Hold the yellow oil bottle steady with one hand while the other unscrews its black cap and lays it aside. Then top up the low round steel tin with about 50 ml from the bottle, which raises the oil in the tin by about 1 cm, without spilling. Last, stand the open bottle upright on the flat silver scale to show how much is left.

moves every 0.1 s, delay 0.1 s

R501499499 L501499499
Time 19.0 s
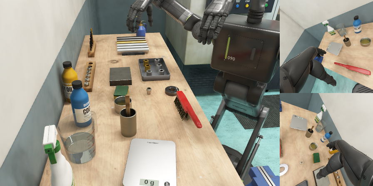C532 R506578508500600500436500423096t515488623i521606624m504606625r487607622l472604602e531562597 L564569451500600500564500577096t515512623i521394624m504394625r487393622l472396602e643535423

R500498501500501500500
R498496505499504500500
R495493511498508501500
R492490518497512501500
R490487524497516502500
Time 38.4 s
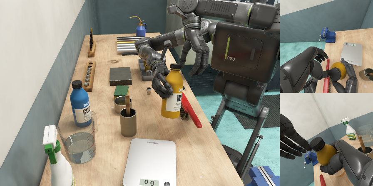C532 R536613435565530430434475429063t514512624i520596627m505583626r488589622l473588610e510621561 L544595437468594490444489582048t508482623i521419626m504419626r488420622l472418610e615552430

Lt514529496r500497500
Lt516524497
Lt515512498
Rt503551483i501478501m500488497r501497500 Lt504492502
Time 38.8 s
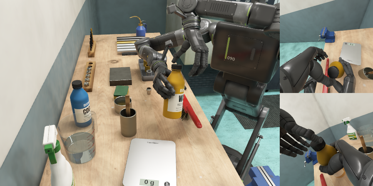C532 R538614434565532431435475428062t515510624i520593628m505582626r487587622l473587610e509622560 L543594438467594491444489582081t521512620i521416625m504416625r488415622l472413609e615552431

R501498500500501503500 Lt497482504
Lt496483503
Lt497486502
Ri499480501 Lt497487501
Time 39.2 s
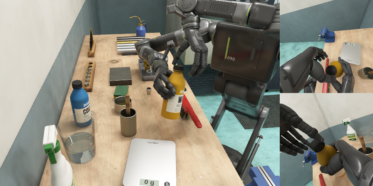C532 R538615434563534430435473429062t512510624i521593628m504582625r488587622l473587610e510623560 L542594438467594491444488582069t520500624i521416625m504416625r488415622l472413609e614552431

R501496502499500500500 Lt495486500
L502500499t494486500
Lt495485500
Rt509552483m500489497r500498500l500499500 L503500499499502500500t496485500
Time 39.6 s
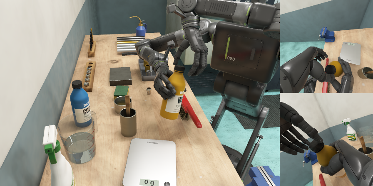C532 R538615434563534430435473429062t511510623i520593628m504581625r488587622l473588610e510623560 L542594438467594491444488582065t516496624i521416625m504416625r488415622l472413609e614552431

L504498499497507499500
L505496499495512498500t496485499
L506494499494517497500
L505493500493520497500t497488499
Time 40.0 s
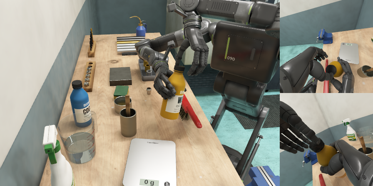C532 R538615434563534430435473429062t512510623i520593628m504581625r488587622l473587610e510624560 L542593438467594491452491587058t515489624i521416625m504416625r488415622l472413609e616551430

L505492500492522497500t497491499
Rt509552483i499481501r500501500l499501500 L505492500492522498500t498492499
L504494501492522498500t501502500
Rt508552483r499499500 L503495501493521498500t503508501e516487497
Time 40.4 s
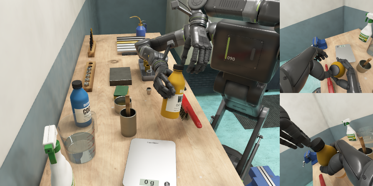C532 R538614434563533430435473429062t514510624i519593628m504581625r488587622l472587610e510623560 L543591438467594492478501598049t512480623i521416625m504416625r488415622l472413609e620548427

Rr500495500l501501500 L503497500493521498500t503509501e517485498
R501498500500500500500 L503497500493521498500t502507501
Rr500501500 L503497501493521498500
Rt507552483m501490498r500503500 L503497500493521498500
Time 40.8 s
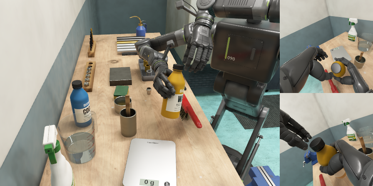C532 R537614434563533430435473429062t514510624i519593628m504581625r488586622l473587610e510623560 L544590438468594492506511599059t515490625i521416625m504416625r488415622l472413609e627544425

R502498500 L502497500493521498500
Rr500494499l499501500 L502497500493521498500e512506485
L503497501493521498500
Rr500497500 L503497501493520498500
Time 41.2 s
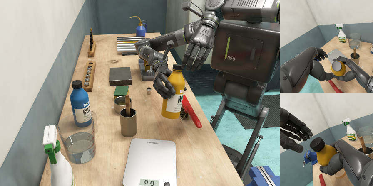C532 R538614434563533430435473429062t514510624i519593628m505581625r487586622l473587610e510623560 L544589438468594492534519592060t515491625i521416625m504416625r488415622l472413609e632544420

Rr500503500 L503497500493520499500
L502497500493519499500
Ri501481501r500498500 L502497500494517499500
Rr500493500 L502498501496513499500
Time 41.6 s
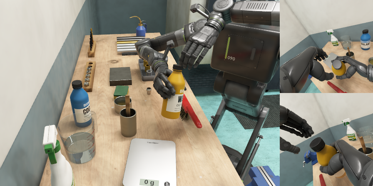C532 R538614434563533430435473429062t514510624i519593628m505581625r487588622l472588610e510623560 L544589438468594491557526578060t515491625i521416625m504416625r488415622l472413609e638546415

hold
Rr500501500 L502499501
L502498500500500500500
hold
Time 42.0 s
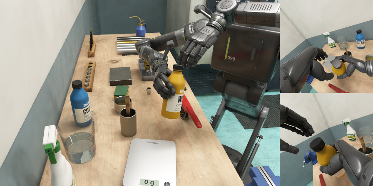C532 R538614434563533430435473429062t514510624i520593628m505581625r487587622l472588610e510622560 L544589439468594492563528572060t515491625i521416625m504416625r488415622l472413609e640547413

Rr500495500
hold
R502498500501501502500r500497500
R502498500503501503500r500501500
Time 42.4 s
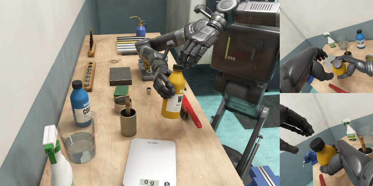C532 R538614434563533430435473429062t513510624i520593628m505581625r487586622l472588610e510622560 L544588438468594492563528572060t515491625i521416625m504416625r488415622l472413609e640547413

R503498500507502506500
R503498500509504508500r500498500
R503498500510505510500i499482501r500494500
R503498500510504510500
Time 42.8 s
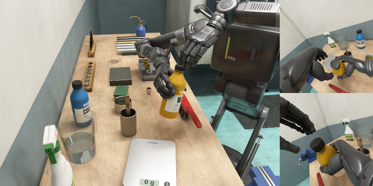C532 R538615434558544431434475429062t513510624i520593628m505581625r487587622l472588610e509621558 L544588438468594492563528573060t515491625i521416625m504416625r488415622l472413609e640547413

R503499500509503508500r500499500
R503499500507503506500r500502500
hold
R501497500r500496499
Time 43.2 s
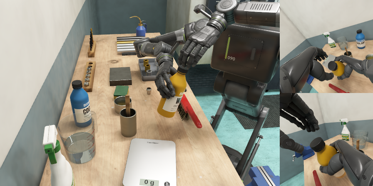C532 R538616434550556434433477429062t514510624i519593628m505581625r487588622l472588610e508619555 L544588438468594492563528573060t515491625i521416625m504416625r488415622l472413609e640547413

Rr500493499
Rr500497500
Ri501482501r500503500
hold
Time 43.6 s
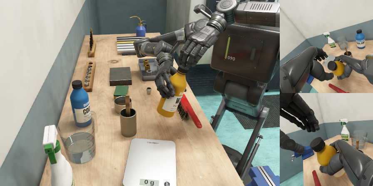C532 R538615434550557434433477429062t514510624i519593628m505581625r487587622l472588610e508619554 L544588438468594492563528572060t515491625i521416625m504416625r488415622l472413609e640547413

Rr500497500
R502499500r500493500
hold
Rm499490498r501500500
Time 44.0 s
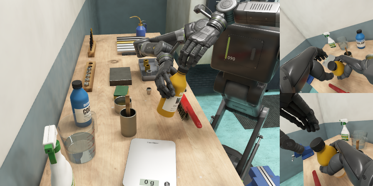C532 R538616434550557434433477429062t514510624i520593628m505581625r487587622l472588610e508619554 L544588438468594492563528572060t515491625i521416625m504416625r488415622l472413609e640547413

Rr500502500
Rr501500500
Rr500495500
Rr500493500 L501501501t500496500i500505500m500505500r500505500l500505500
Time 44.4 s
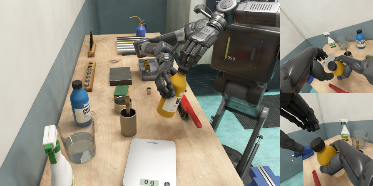C532 R538616434550557434433477429062t514510624i520593628m505581625r488588622l472588610e508619554 L544588438468594492563528572060t515491625i521416625m504416625r488415622l472413609e640547413

Rr500497500 L500504501
R502498501501500501500r500501500 L498508501i500505500m500505500r500505500l500504500
L495512501500500499500t500496500i500505500m500505500r500505500l500504500
Rr500498500 L494514501i500505500m500505500r500505500l500505500
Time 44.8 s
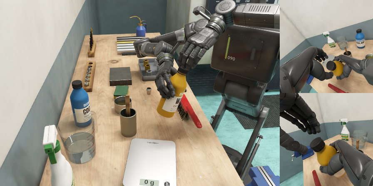C532 R538616434550557434433477429062t514510624i520593628m505581625r488587622l472588610e508619554 L544591439468594492563528573051t515487625i521422626m504421625r488420622l473418609e639548413

Rr500495500 L496513502t500496500i500505500m500505500r500505500
L498508501t500496500i500506500m500505500r500505500l500504500
Rr500499500 Lt500495500i500506500m500505500r500505500l500505500
Rr500501500 Lt500495500i500506500m500505500r500505500
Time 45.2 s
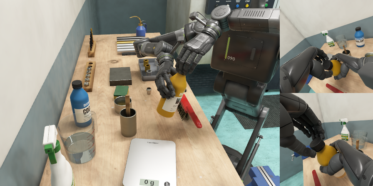C532 R538616434549557435433477429062t514510624i520593628m505581625r488586622l472588610e508619554 L541595439469595492563527572039t515482625i521429626m504428625r488427622l472424609e636550413

Lt500495500i500506500m500505500r500505500l500505500
Ri500483501r500496500 Lt500494500i500501500m499500500r500505500l500505500
Rr500494500 Lt500491498i499505499m500502499r500506500l500507500
Lt502472491i499515495m500507497
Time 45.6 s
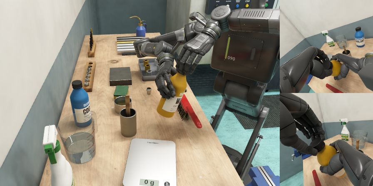C532 R538616434549557435433477429062t513510624i520593628m504581625r488587622l472588610e508619554 L541595439469595492563527573033t515478625i521431626m504430626r488434622l472431609e636550413

Rr500500499 Lt505457481i499525491m501513495
Rr500502500 Lt505453476i499529488m501516494
Lt504459482i498527490r500501500l500501500
Ri500482501r500497500 Lt502465486i497524492m500515495r500502500l500502500
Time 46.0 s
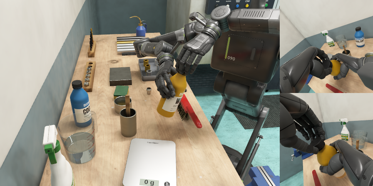C532 R538616434549557435433477429062t514510624i520594627m504581625r488588622l472588610e508619554 L541595439469595492563527573027t517473624i524433626m504430625r488437622l472435609e636550413

Rr500493500 Lt503461482i497526490m500516494
Rr500495500 Lt502466486i500523492m501514495
Rr500501500 Lt502467487
Rr500503500
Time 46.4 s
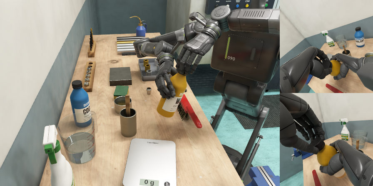C532 R538616434549557435433477429062t514510624i519594628m504581625r488586622l472588610e508619554 L541595439469595492563527572028t516474624i522432626m503430625r488439622l472437609e636550413

Rr500500499 Lt501473490i498518494m501511496
Rt506552483r500494500 Lt500489497i499507498m500504499
Lt500501500i500499500m499500500
Rr500500501 Li500499500m500499500r500498500l500498500
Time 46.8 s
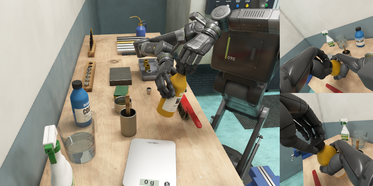C532 R538616434549557435433477429062t514510624i519593628m504581625r488586622l472588610e508619554 L541595439469595492563527573030t516476624i522432626m504430625r488439622l472437609e636550413

Rr500502500 Lt500501500i500498500m500498500r500497500l500497500
Rr500498500 Lt500501500i500498500m500497500r500497500l500497500
Ri500483501r500494499 Lt500504500i500495500m500495500r500494500l500494500
Lt499510500i499491500m500490500r500485500l500486500
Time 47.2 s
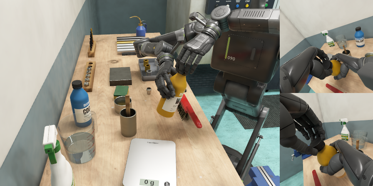C532 R538616434549557435433477429062t513510624i519594628m504581625r488587622l472588610e508619554 L541595439469595492563527573035t516478624i522429626m503427626r488436622l472433609e636550413

Rr500500499 Lt499508500i499493500m500494500r500488500l500487500
Rr500503500 Lt499504500m501498500r500491500
Rr500501500 Lm501502500
Rr500496500 Lt500499500
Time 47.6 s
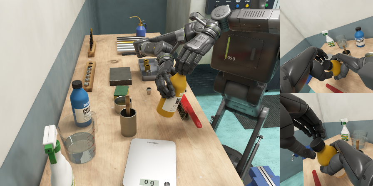C532 R538616434549557435433477429062t513510624i519594627m504582625r487588621l472588610e508619554 L541595439469595492563527573050t515486624i521421626m504420626r488422622l472420609e636550413

Rr500492500
Rr500497500 L502499500
Rr500501500 L503499500
L503499499
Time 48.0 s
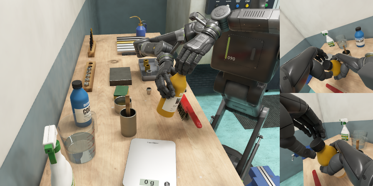C532 R538616434549557435433477429062t513510624i519594627m504581625r487587621l472588610e508619554 L541595439469595492563527573049t515485624i521421626m504422626r488421622l472420609e636550413

Rt508552483m501490498r500498500 L503499499
Rr500495500
hold
Rr500499500
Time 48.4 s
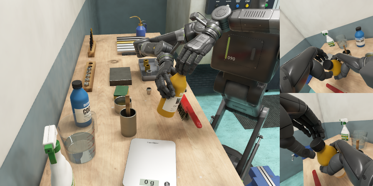C532 R538616434549557435433477429062t514510624i519594627m505581625r488587622l472588610e508619554 L542595439469595492563527572049t515485624i521421626m504422626r488421622l472420609e636550413

hold
hold
Rr500497500 Lt500495500i500506500m500506500r500505500l500504500
hold
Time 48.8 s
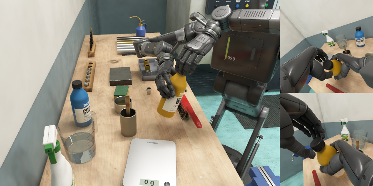C532 R538616434549557435433477429062t514510624i519594627m505581625r488587622l472588610e508619554 L542595439469595492563527573048t515485624i521422626m504422626r488421622l472420609e636550413

L501499501t500495500i500507500m500506500r500505500l500504500
Rr500499500 Lt500495500i500507500m500506500r500506500l500505500
Li500507500m500506500r500506500
Lt500496500i500502500m500506500r500506500l500505500
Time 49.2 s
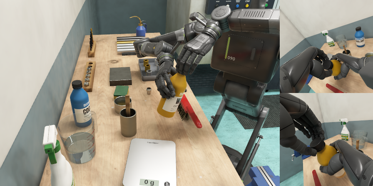C532 R538616434549557435433477429062t514510624i519594627m505581625r488587622l472588610e508619554 L542595439469595492563527573034t515479625i521430626m504430626r488429622l472426609e636550413

R501497500m499490498r500497500 Lt500491498i500507498m500503499r500507500l501507500
Lt502472492i499517495m500507497r500506500l501508500
Lt505456480i499526490m500512494
Lt506453477i499529489m500515494
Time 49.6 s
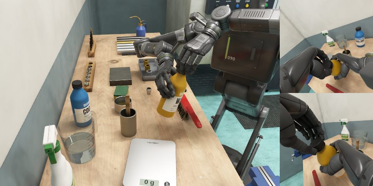C532 R538616434549557434433477429062t514510624i519594627m505581625r488587622l472588610e508619554 L542595439469595492563527572030t515476624i521431626m504431626r488437622l473434609e636550413

Lt506454477i498531488m501517494r500502500l500502500
L502498500m501518493
Rt506552483r500499500 Lt506455477
hold
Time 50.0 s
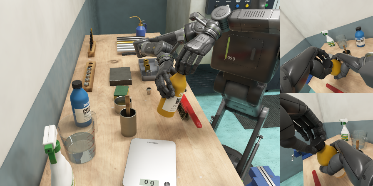C532 R538616434549557434433477429062t514510624i519594627m505581625r488587622l472588610e508619554 L542595439469595492563527573027t515474624i528433626m504431626r488439622l473437609e636550413

R502498501500499501500
hold
Lt507455476i492530487
R502498500
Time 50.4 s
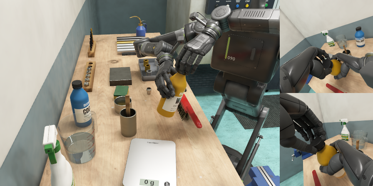C532 R538616434550557435433477429062t514510624i519594627m505582625r488587622l472588610e508619554 L542595439469595492563527573027t515474624i528433626m504431626r488439622l473437609e636550413

L502499500501496500500
L502499500504489501500
Ri500484501r500497500 L502499500506480502500
L502499500509473503500t511455476
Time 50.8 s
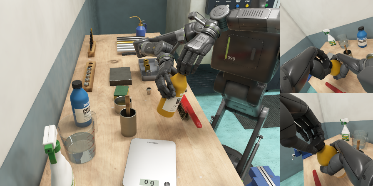C532 R538616433550558435434477429062t513510624i520594627m505581625r488587622l472588610e507619554 L542595439469595492557525578028t511474624i522432626m503430626r488439622l473437609e635549414

L502499500510469503500
Rr500498500 L502498499511467502500t517454476i498529488m502521492
L503498499511467502500r501507497
L503499500510469502500t521454476i497525489r501509496
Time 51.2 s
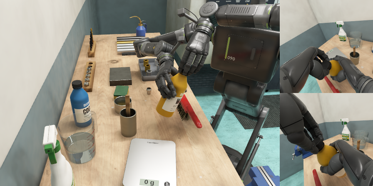C532 R539616434550558436435477428062t512510623i521594628m504581625r488587622l472588610e507619553 L541595439469595492522516596026t505474623i524437625m505429626r487438622l473437609e627548420

L503499500508475502500t524453475m499522491
L503499500505485501500
Rt512552484r500496500 Lt528453475i496521491
hold
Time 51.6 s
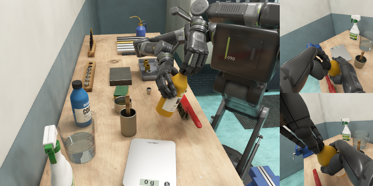C532 R539616434551558437436477427062t510511623i521594628m504582625r488587622l472589609e507619553 L541595439469595491497508600024t500474622i524440624m505429626r487437622l473437609e622549425

hold
L503499501505489500500
Rt512552483i498484501r500498500 L503499501507481501500
L503499501509476502500
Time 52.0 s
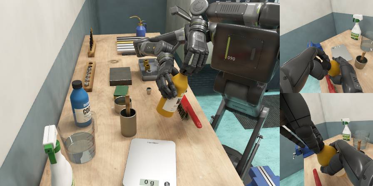C532 R539616434551559437436477427062t511510623i521594628m504581625r488587622l472589609e507618553 L541595439469595491490506599024t501474622i524440624m505429626r487437622l473437609e621549426

L503499501508478502500
Rt513552483m500490499r499496500 L503499501506485501500i496522489
R500497500 Lt516453474i496530486r500502500
Rt507552483r499501500 Lt503463483i497530488m501514494r500498501
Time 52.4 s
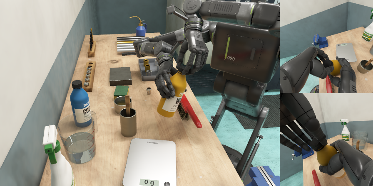C532 R538616434550558435434476428062t516510624i519594627m505581626r487586622l472588610e507619554 L542595439469595491468498595024t529471623i523431626m503434625r488446619l473437609e617550429

Rr500504500 Lt495468487i498529489m501510496r500496502
Lt491465484i499531488m501510496
Rt505552483r501494500 L501499501501499501500t489466485i499527490m502509496r500499500
L501499501502495501500t488471489i496525491m502507497
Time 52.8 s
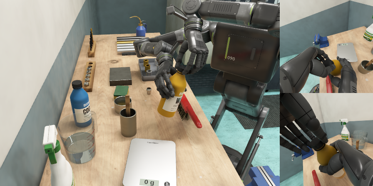C532 R538616434550557435434477429062t517510624i518594627m505581626r487589622l472588610e508619554 L542595439470595491466498594021t533471623i523432626m503437624r488442621l473437609e617550429

L501499501504490502500t486475491i497522492m502507497
Rr500502500 L501499501506484502500t486478493i500520494
L501499501509476503500t485481494i500517495m501507497
Rt506552484r500498500 L502499501511468503500t488479493i500517495
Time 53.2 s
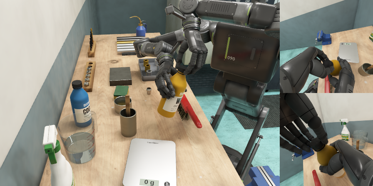C532 R538616434550557435434476429062t515511624i519594627m505581626r488587622l472588610e508619554 L542595439469595491452492587026t525474624i520432626m503433625r488443620l473437609e615551431

Rm500490498r500493499 L502500501513461504500i499518495e486504518
L503500501514455504500t495479494i499516495e488498523
Rr500496500 L503499502515452505500e489495524
Rr500498500 L503498502516451505500e490498519
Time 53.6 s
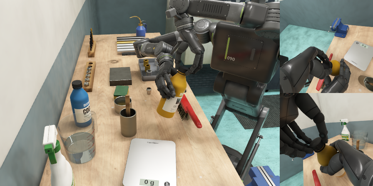C532 R538616434550557434434476429062t512510624i519594627m505581626r488587622l472588610e508620554 L542595438469595491416477549028t516476624i521433626m503431625r488442620l473437609e610553437

L502499502517450506500t499479494i499513496e491503511
Rr500494500 L502499502517450506500
L502499502517450506500e498514485
L502499501517450505500e504517474
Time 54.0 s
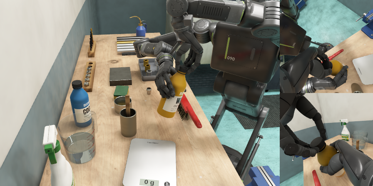C532 R538616434550556434434476429062t513510624i519594627m505582626r488587622l472588610e508620554 L542595439469594490407467482029t515476624i521434625m503431625r488442620l473437609e608553441

Rr500496500 L502499501517449505500i499512497m502510497
L501499501517450505500
L501498502516449506500
L502498501516450506500t499486497i498509498m501508497r500499501e538495462
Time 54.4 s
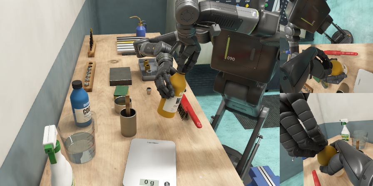C532 R538616434550556434434476429062t514510624i518594627m505582626r488587622l472588610e508619554 L542595439470595490442473423029t515476624i522434626m504431625r488442620l473437609e612557429

L502498501516450506500t500484496i498510497m500509497
L502499500517450506500t500481495i498511497
L501499500517450506500t501479494i499512497m501510497
L501499500517449506500
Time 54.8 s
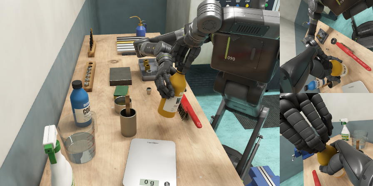C532 R538616434550557435434477429062t515511624i518595627m505582626r488587622l472588610e508619554 L542595439471595490504490401029t514477624i521434626m504431625r488441621l473437609e627555415

Ri502483502r499497499 L501498500516450506500e544479491
L501498500516450506500
Rt505551484r500498500 L501498500516450506500t502482496i498510497m500509497
Rr501500500 L500498501516449506500t502480495i498511497m500510497
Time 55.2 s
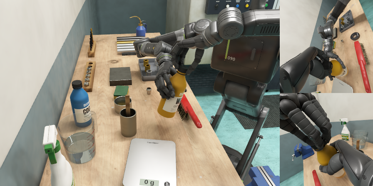C532 R538616433550557435434477429062t515511624i519595627m505582626r487587622l472588610e508619554 L542595439471595490564512424029t514476624i522434626m505431625r488441621l473437609e644547411

L501498501516451506500t502479494i498512496
Rt505551484i501483502r500496500 L501498501514456505500
Rr500494500 L501498500512461504500
L501499499510468503500
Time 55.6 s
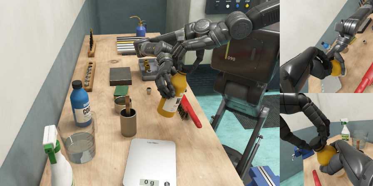C532 R538616434550557435434477429062t514511624i520595627m505582626r487587622l472588610e508619554 L542595440471595492594527479029t515476624i521434625m504431625r488441621l473437609e651527429

Rr500497500 L501498498507477503500
L502497498503488502500t501482496i499510498m501509497
L504494499t501486497i499508498m501508497
L505492500t500485496i499509497
